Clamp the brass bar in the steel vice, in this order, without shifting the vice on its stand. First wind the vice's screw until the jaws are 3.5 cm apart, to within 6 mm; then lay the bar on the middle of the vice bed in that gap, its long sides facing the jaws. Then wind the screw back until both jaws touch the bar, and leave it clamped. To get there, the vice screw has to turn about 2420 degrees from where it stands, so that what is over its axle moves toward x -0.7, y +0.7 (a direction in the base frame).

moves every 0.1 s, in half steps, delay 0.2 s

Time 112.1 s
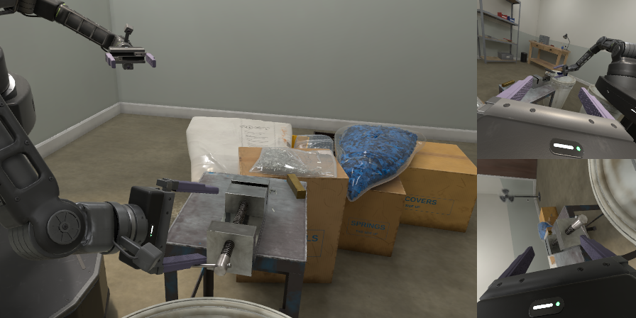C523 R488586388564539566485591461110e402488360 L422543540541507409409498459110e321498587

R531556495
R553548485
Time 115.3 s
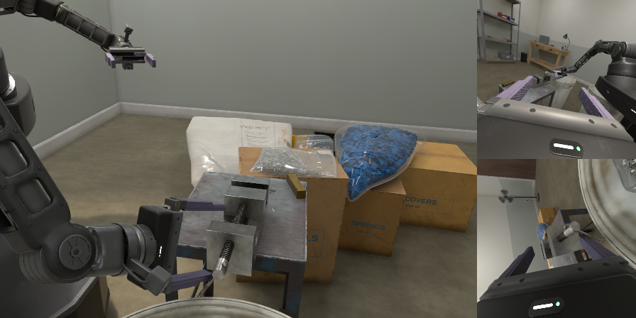C523 R495595385564539566485591462110e408499361 L422543540541507409409498459110e321498587

R563482461
R538452478
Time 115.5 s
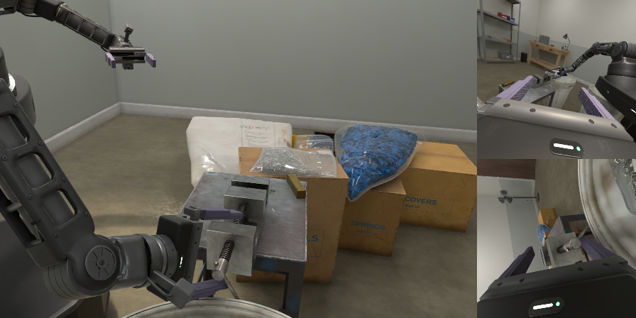C523 R504595380564539567484591462110e412503363 L422543540541507409409498459110e321498587

R505424497
R471418508
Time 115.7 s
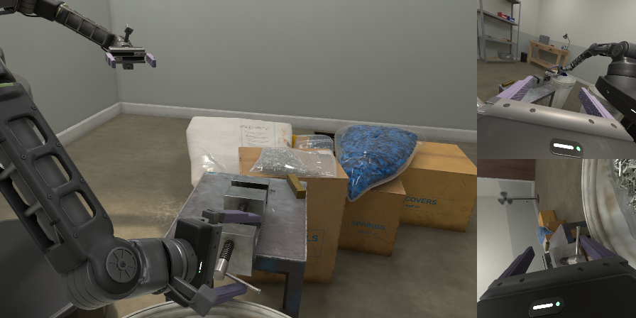C523 R507591378564539566484591462110e414503364 L422543540541507409409498459110e321498587

R442430514
R424466518
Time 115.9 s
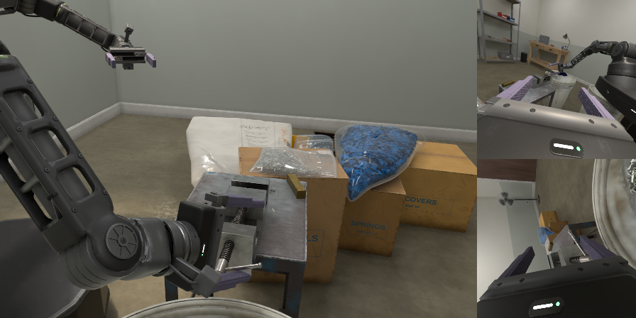C523 R505582378564540565484591461110e411493363 L422543540541507409409498459110e321498587

R420502520
R437540521
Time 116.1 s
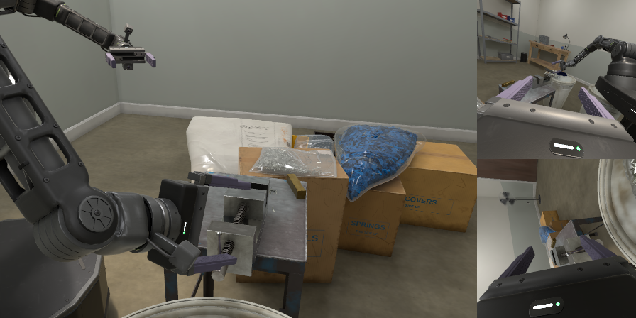C523 R495578381565540565484591460110e407485363 L422543540541507409409498459110e321498587

R462564519e489542483
R498574514e507566487
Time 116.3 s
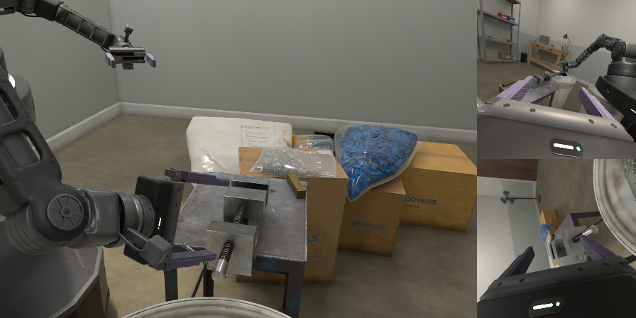C523 R490581382565539565485591461110e404485361 L422543540541507409409498459110e321498587

R525568505
R523542502
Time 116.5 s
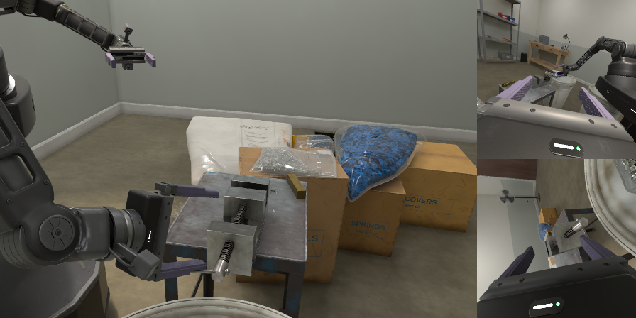C523 R489590384564539566485591461110e404492360 L422543540541507409409498459110e321498587

hold
hold
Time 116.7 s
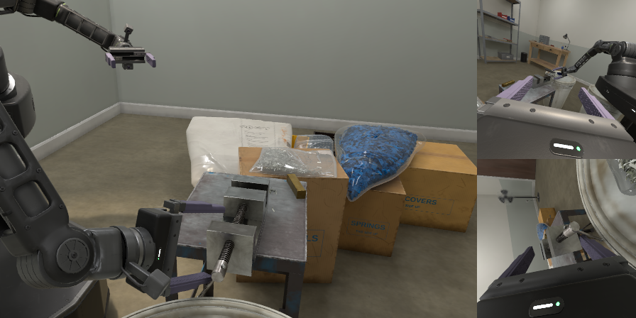C523 R492595384564539566484591461110e407498360 L422543540541507409409498459110e321498587

hold
hold
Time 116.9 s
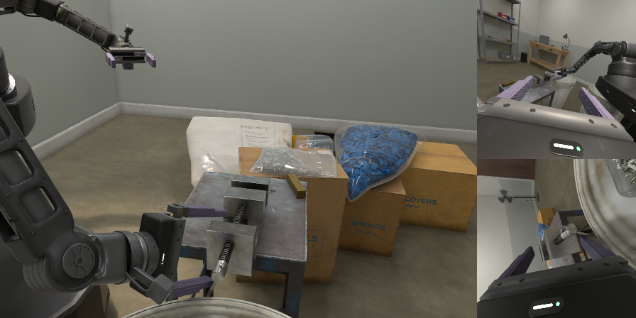C523 R492595384564539566484591461110e407498360 L422543540541507409409498459110e321498587

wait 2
R499496498
hold
R499498498
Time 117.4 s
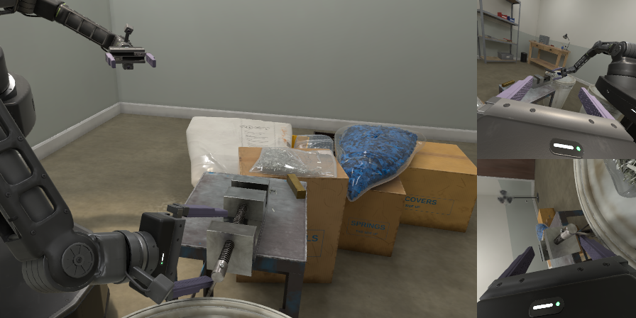C523 R492595384564539566484591461110e407498360 L422543540541507409409498459110e321498587

hold
hold
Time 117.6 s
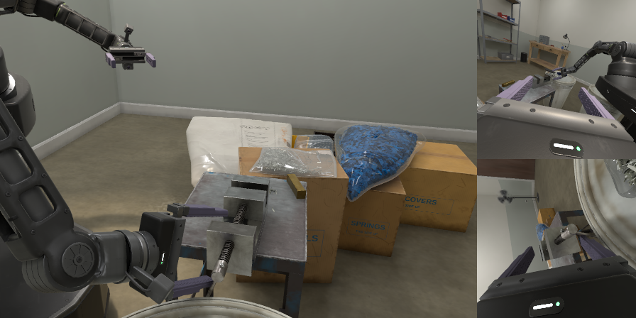C523 R492595384564539566484591461110e407498360 L422543540541507409409498459110e321498587

hold
R486488498493498499500
R473474500486498498500
R462454510481496498500
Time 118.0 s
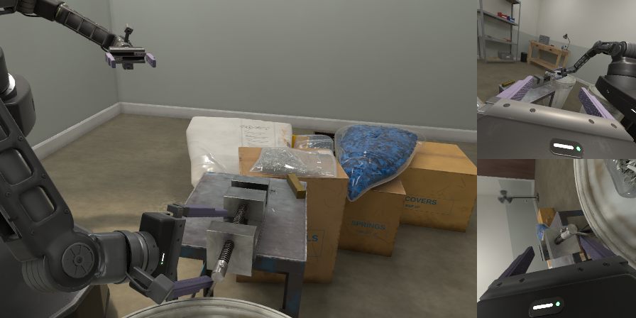C523 R492595384564540566484591461110e406496360 L422543540541507409409498459110e321498587

R457440522479494497500
R470430542478494496500
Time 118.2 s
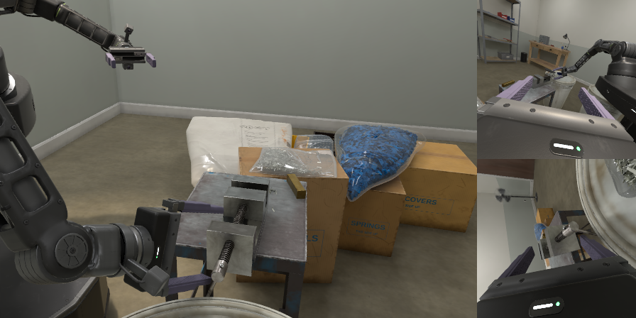C523 R487590385563545563485587453110e404487360 L422543540541507409409498459110e321498587

R487432563479494497500
R506440578479494497500
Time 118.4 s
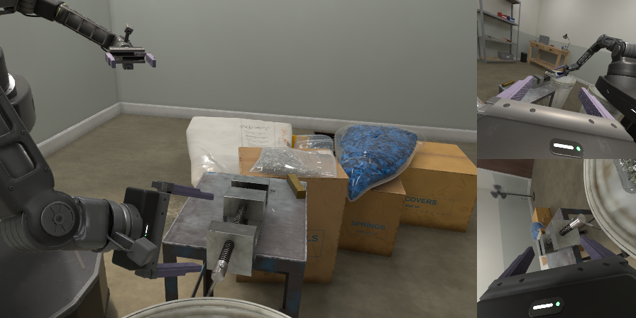C523 R484582389563549560488583445110e401476363 L422543540541507409409498459110e321498587

R518452585479492497500
R529464588478492496500e505452538
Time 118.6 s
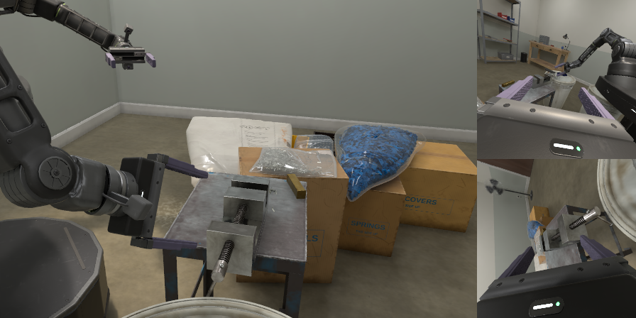C523 R484576397562554557490578438110e401466368 L422543540541507409409498459110e321498587

R537472591478494496500e509468531
R540482589479494497500e517482525
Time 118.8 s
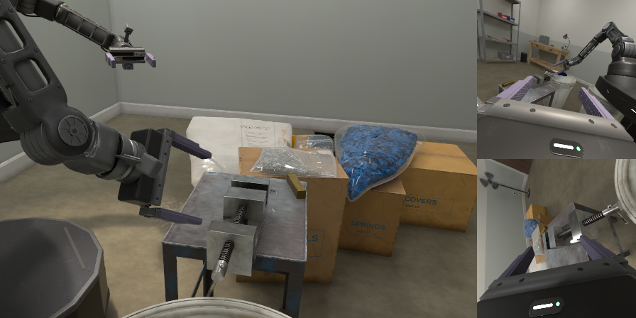C523 R486572405561557555492574433110e402460373 L422543540541507409409498459110e321498587

R544488588479494497500
R545492585478496496500
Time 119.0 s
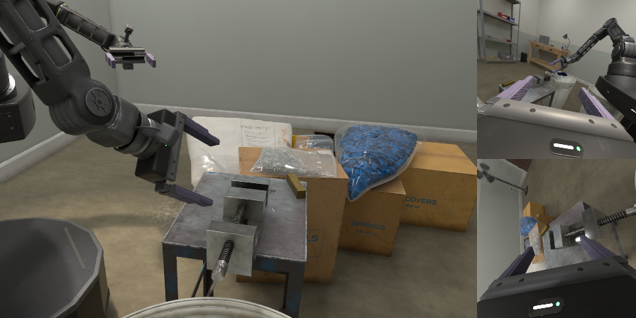C523 R492570417561562550495566425110e403458376 L422543540541507409409498459110e321498587

R541498582479496497500e547496537
R539504577479494499500e565482570
